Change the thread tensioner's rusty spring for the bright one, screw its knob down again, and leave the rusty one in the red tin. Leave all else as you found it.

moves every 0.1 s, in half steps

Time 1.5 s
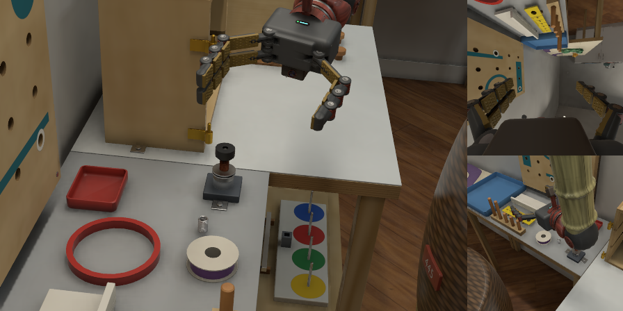C533 R513594422459518411591504459132e561481465

R502496498500500500460
R502498500502498500460
R505500503508494501460
R506502509516488499500
R507506515522484498460
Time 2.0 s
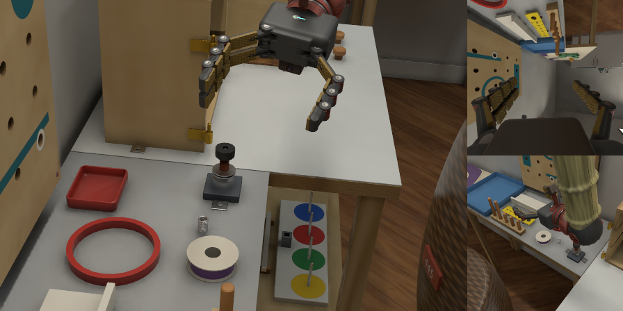C533 R514595424464525410593507465117e562479464

R508510521532476499460
R508514527540470499460
R509514533549464500460
R512516538555460503460
R513516540560458506460
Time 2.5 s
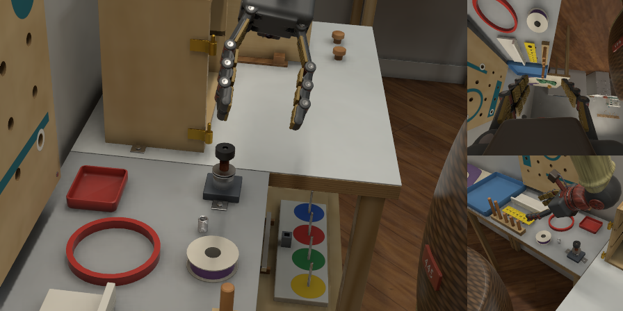C533 R516600433490560421599515499071e564469455

R511518541560458508468
R509516543559458513500
R509516543558458517500
R511516543556456519500
R511516541556456521500
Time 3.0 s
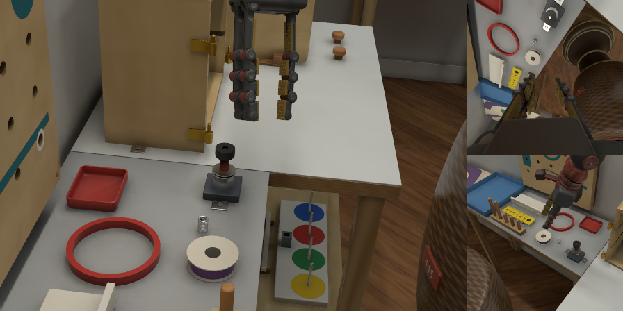C533 R518605444503592460588517544044e570460441

R509514541555458525500
R509514541552458530500
R510514539550456530500
R508514539546458531500
R502516538541460528500
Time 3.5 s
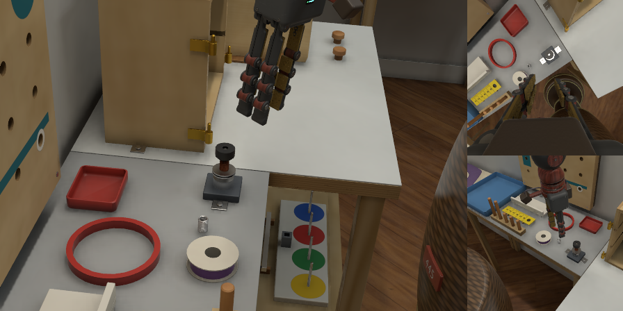C533 R519609454486599498564510576044e582454430

R498518537534464523500
R480524536519470507500
R462534539504480487500
R448540539493490473500
R447536533487496468500
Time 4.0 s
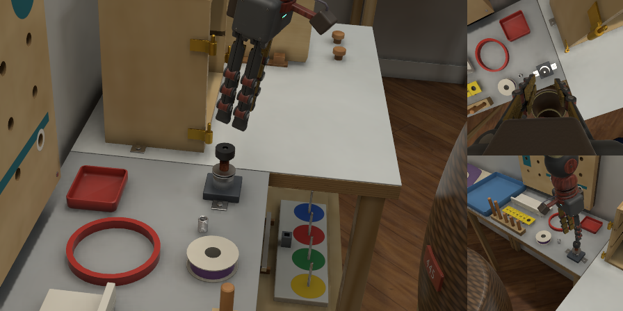C533 R510618465489599505544500590044e571460435

R459528521488498474500
R480526511493500485500
R496522503497500494500
R502512498500500498500
R502504498
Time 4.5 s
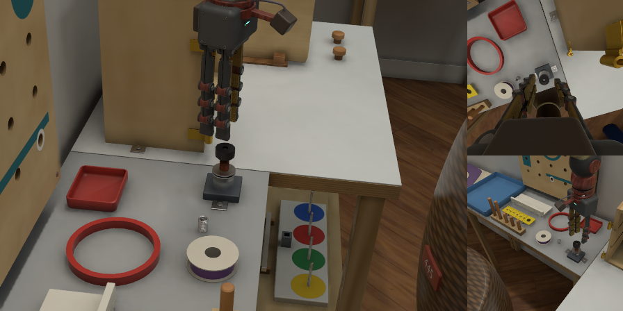C533 R505624468500600500543500590044e559468441

hold
hold
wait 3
R502496498
R504494497
hold
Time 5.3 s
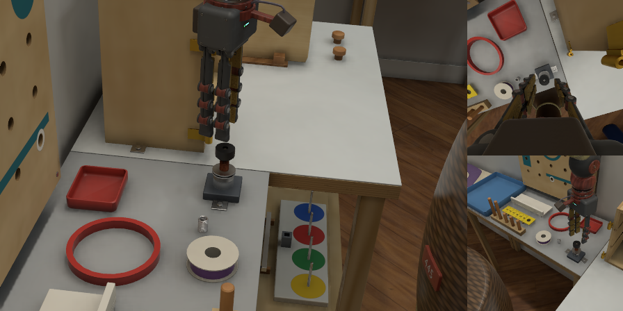C533 R505624468500600500544500590044e558468441

hold
R502496498
hold
R502498498500500500496
R504506497
R505516495
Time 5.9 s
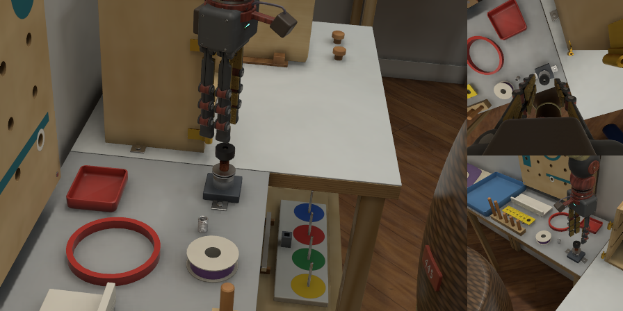C533 R506625467500600500544500590044e558469441

R507530493500502502500
R509540490
R509538492
R503526495
R502512498
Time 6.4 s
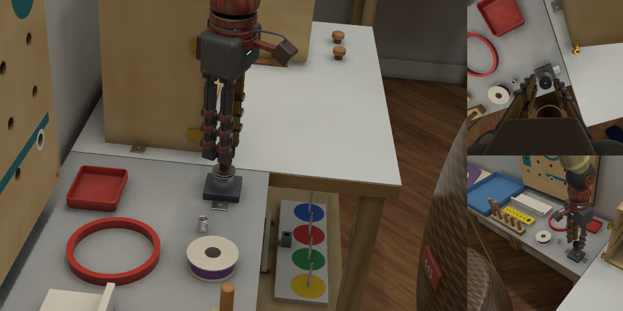C533 R506634466500600500544500590040e554474443

R504506497
hold
R502498500
R502498500500500500483
hold
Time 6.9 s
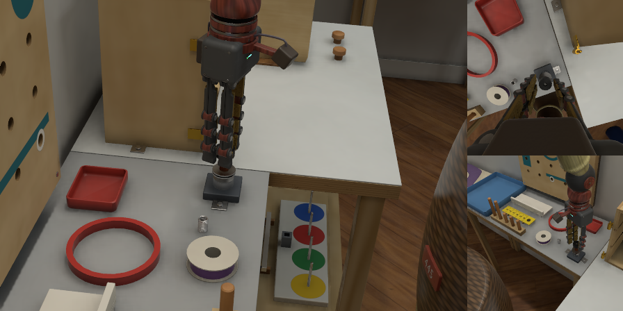C533 R507635466500600500544500590040e553474443

hold
hold
hold
hold
hold
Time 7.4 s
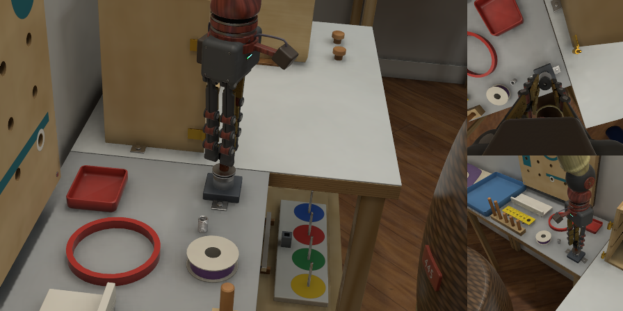C533 R507635466500600500544500590028e553475443

hold
hold
R502496498500500500493
R502496498500500500504
hold
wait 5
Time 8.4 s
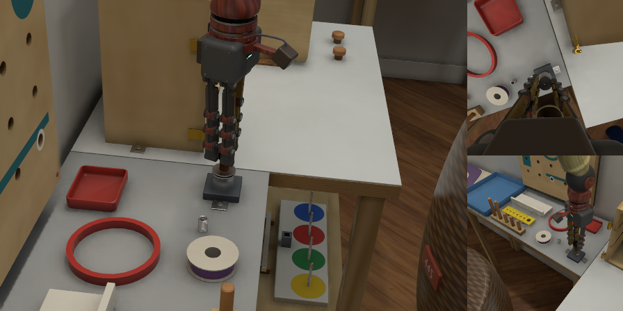C533 R507635466500600500545500590027e553475443

R502496498500472500500
R502496498500442500500
R502496498500414500500
R502496498500396502500
R502496498500388502500
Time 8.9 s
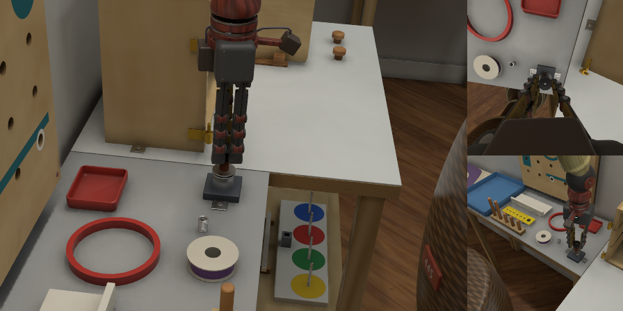C533 R507635466499600500479500598027e553475443

R502496498502386500500
R502496498502386500500
R502496498500386500500
R502496498500388500500
R502496498500388500500
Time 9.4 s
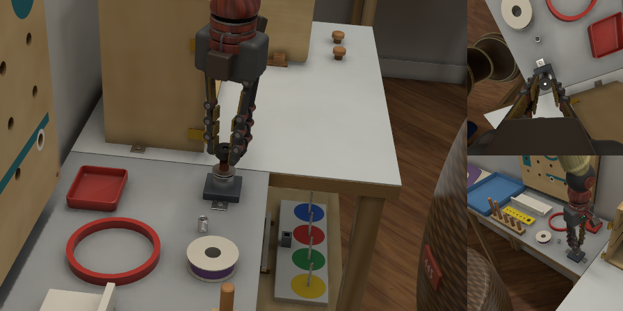C533 R507635466500600500406500533027e553475443

R502496498500386500500
R501496496500386500500
R501496496500388500500
R502496498500390500510
R502496498500404500500
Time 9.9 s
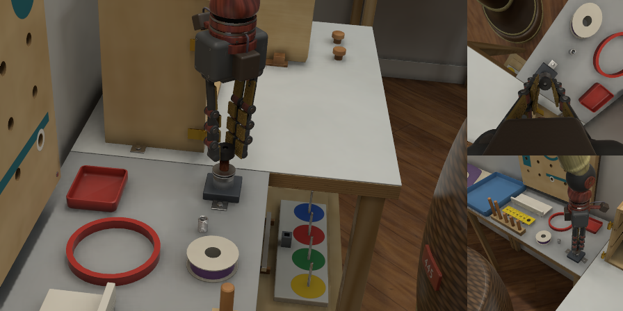C533 R507635466500600500422500438027e553475443

R502496498500426502500
R502496498500460502500
R502496498500494500500
R502496498500528500500
R502496500500558500500
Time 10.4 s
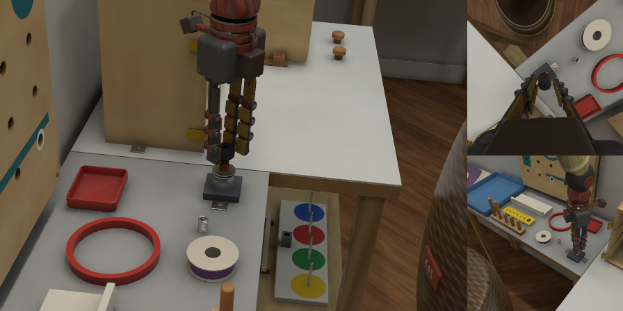C533 R506635466500600500429500429037e553475443

R502496500500586500500
R502496500500604500500
R502498498500612500500
R502498498500614500500
R502496498500614500500
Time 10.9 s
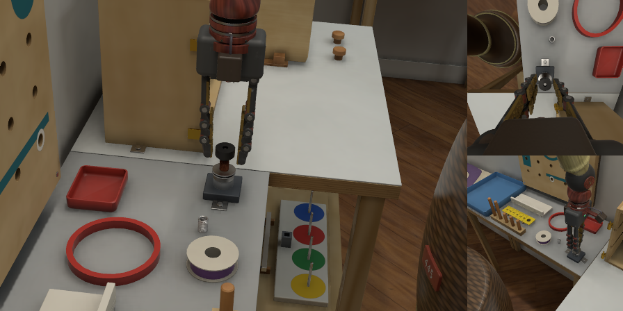C533 R507635466500600500400500507037e553475443

R502496500500614500500
R502496500500614500500
R502498498500614500500
R502496498500614500500
R502496498500614502500
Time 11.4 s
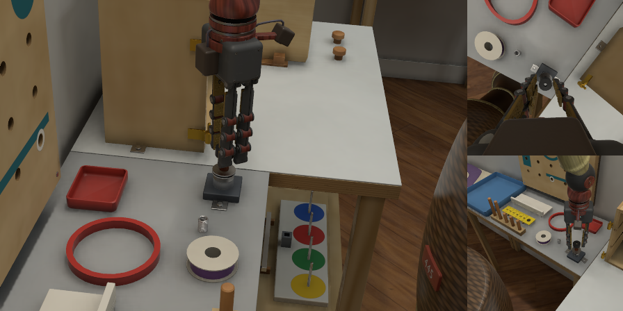C533 R506635466500600500465500594037e553475443

R502496500500614502500
R504498499500614500500
R502496500498614500500
R502496498498614500500
R502496498500616500500
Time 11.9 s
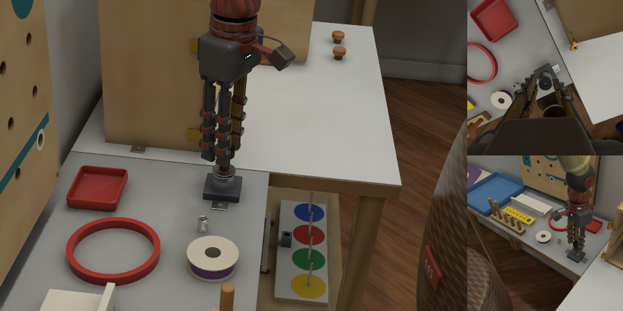C533 R507635466500600500563500578037e554475443

R502498498500614500500
R502498498500614500500
R502496500500614500500
R502496500500614500500
R502496498500614500500
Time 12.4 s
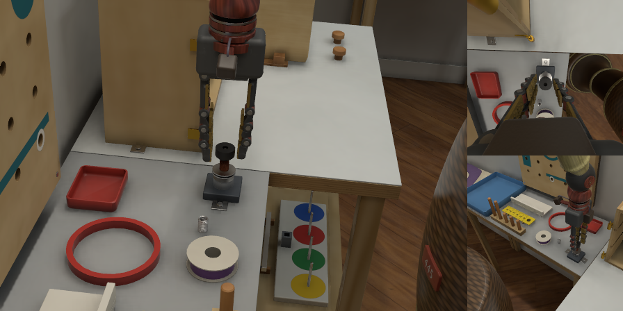C533 R506635466500600500600500496037e553475443

R504498497500614500500
R502496498500614502500
R502496500500614502500
R502496498500614500500
R502498498498616500500
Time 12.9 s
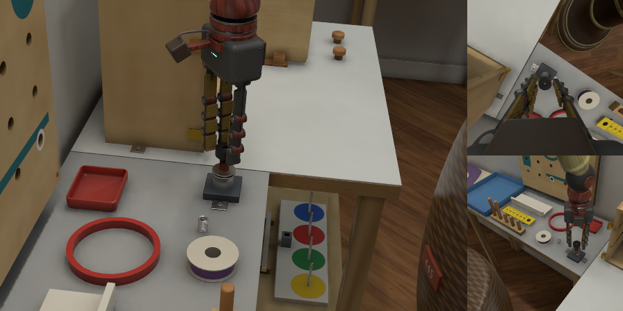C533 R506635466500600500538500407037e554475443

R502498498500612500485
R504496499500596500500
R502496498500574500500
R502496498500542500500
hold
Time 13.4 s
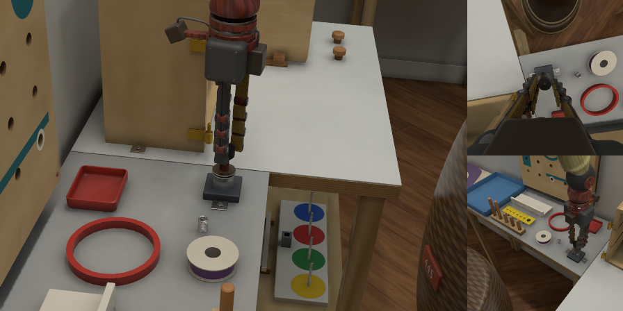C533 R507635466500600500473500404028e554475443

hold
R502496498500500502500
hold
R502496500500500500493
hold
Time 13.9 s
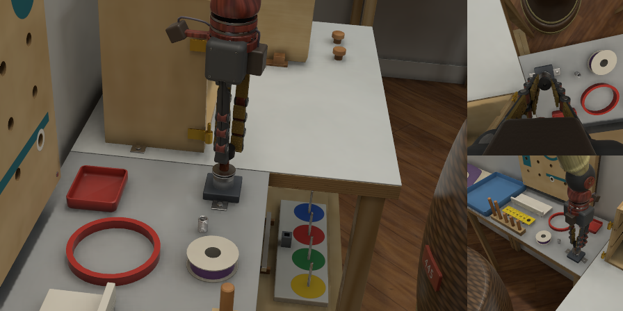C533 R507635466500600500473500404028e554475443

hold
R502496498500472500504
R502496498500442500500
R502496498500414502500
R502496498500396502500
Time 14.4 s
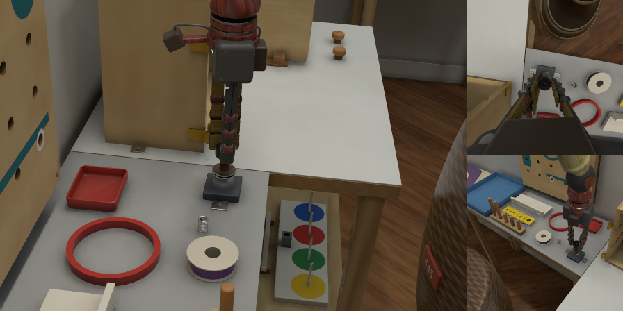C533 R507635466500600500510500400028e554475443

R502496498502388500500
R500496498502386500500
R500496498500384500500
R500496498500384502500
R500496498500386502500
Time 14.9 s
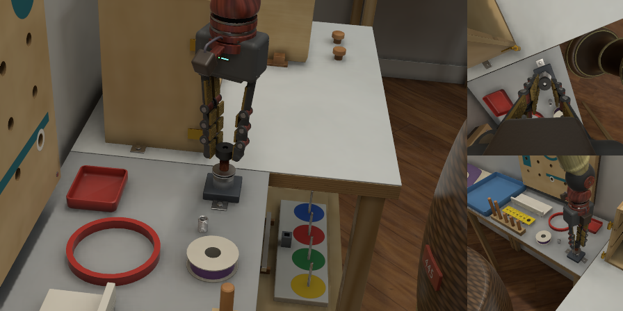C533 R507635466500600500591500458027e554475443

R500496498500386500500
R500496498500386500500
R500496498500386500500
R500496498500386500500
R499496496500386500500
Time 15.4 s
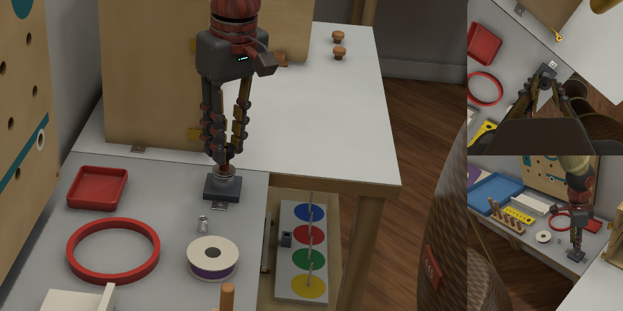C533 R507635466500600500576500564027e554475443

R501496496500386500500
R501496496500384500500
R501496496500384500500
R501496496500386500500
R501496496500386500500
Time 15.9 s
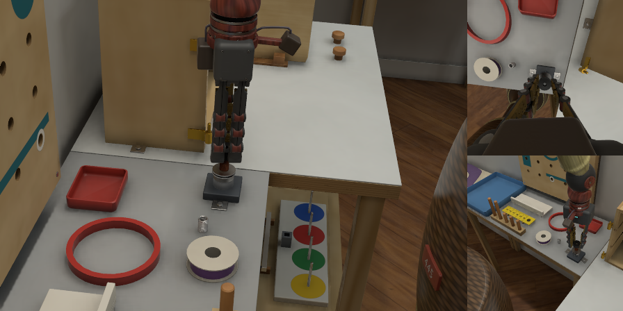C533 R507635466500600500493500600027e554475443

R501496496500386500500
R501496496500386500500
R501496496500386500500
R501496496500386500500
R504496497500386500500
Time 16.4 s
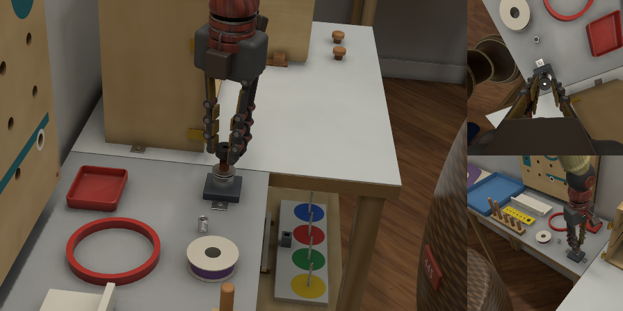C533 R506635466500600500406500535027e554475443

R504496497500384502500
R504496497500384502500
R504496497500386500500
R502496498500390500510
R502496498500404500500
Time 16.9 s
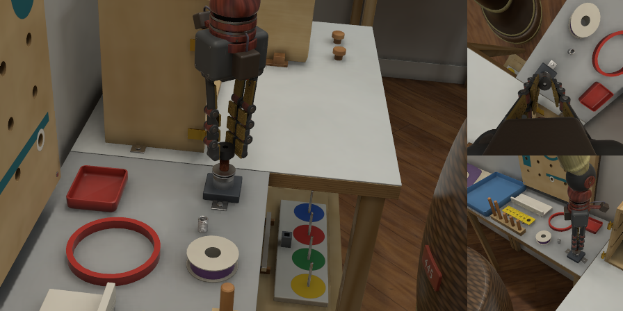C533 R506634466500600500421500439027e554475443

R502496498502424500500
R502496498500458500500
R502496500500494500500
R502498500500530502500
R502498500500558502500
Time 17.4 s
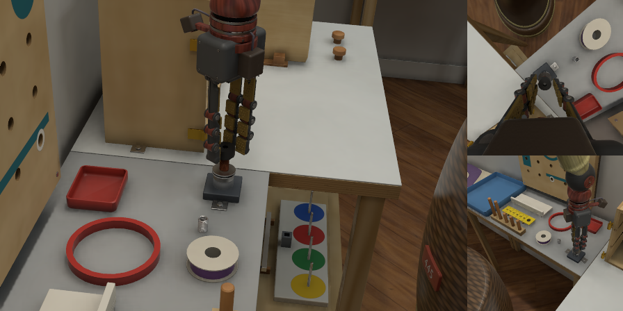C533 R506634466500600500433500426038e554475443

R502496498500584500500
R502496498500604500500
R502496498500612500500
R502496500500614500500
R502496500500614500500
